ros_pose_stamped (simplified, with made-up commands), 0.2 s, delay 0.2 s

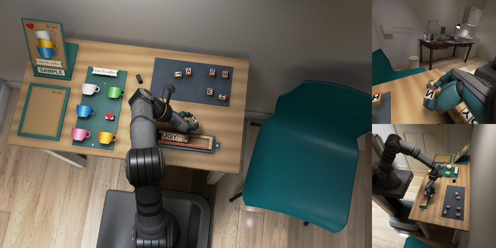R 440 -71 878, 39 -50 -77, -79 -61 0, 12, tips 13 22 104, 13 56 105, 5 37 53. Base. Camera 122 -77 2068, 25 2 -97, 13 -99 1
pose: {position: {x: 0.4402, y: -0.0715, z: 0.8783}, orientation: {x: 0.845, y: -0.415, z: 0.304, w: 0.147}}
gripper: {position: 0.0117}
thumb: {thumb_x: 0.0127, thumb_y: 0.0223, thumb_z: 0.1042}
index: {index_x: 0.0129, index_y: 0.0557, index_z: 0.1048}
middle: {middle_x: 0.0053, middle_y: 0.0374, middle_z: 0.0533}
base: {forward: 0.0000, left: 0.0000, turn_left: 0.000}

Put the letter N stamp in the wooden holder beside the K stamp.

pose: {position: {x: 0.4026, y: -0.0702, z: 0.8778}, orientation: {x: 0.756, y: -0.562, z: 0.270, w: 0.199}}
gripper: {position: 0.0000}
thumb: {thumb_x: 0.0147, thumb_y: 0.0353, thumb_z: 0.1002}
index: {index_x: 0.0145, index_y: 0.0448, index_z: 0.1015}
middle: {middle_x: 0.0053, middle_y: 0.0374, middle_z: 0.0523}
base: {forward: 0.0000, left: -0.0001, turn_left: 0.000}
